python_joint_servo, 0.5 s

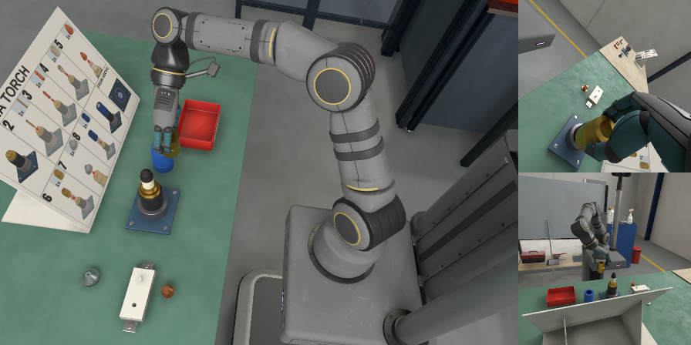R joints 52 31 30 79 20 87 -112, 452 -130 198, 0 0 -100, 10 99 0, 33, tips 13 16 104, 17 61 105, 3 61 105. Torso joints 565. Base. Camera 304 345 815, -5 -57 -82, -99 -9 12
arm.servo_j([0.915, 0.535, 0.528, 1.376, 0.350, 1.515, -1.948])
arm.gripper.move(0.033)
arm.move_thumb(0.013, 0.016, 0.104)
arm.move_index(0.017, 0.061, 0.105)
arm.move_middle(0.003, 0.061, 0.105)
torso.move(0.565)
base.move(0.000, 0.000, 0.000)

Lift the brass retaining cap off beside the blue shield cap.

arm.servo_j([1.098, 0.545, 0.415, 1.754, 0.495, 1.047, -2.014])
arm.gripper.move(0.018)
arm.move_thumb(0.015, 0.034, 0.100)
arm.move_index(0.016, 0.049, 0.103)
arm.move_middle(0.003, 0.055, 0.104)
